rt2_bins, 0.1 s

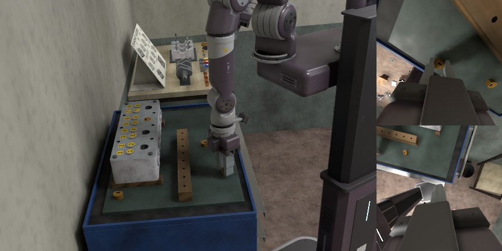R 343 160 273, 2 40 -92, 100 -4 0, 0. L -13 423 37, -2 0 -100, 100 5 -2, 26. Base. Camera -854 950 736, 78 -39 -48, -48 -87 -8

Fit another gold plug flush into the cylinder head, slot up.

0 128 128 128 128 128 128 255 134 132 138 128 128 128 255 128 128 128
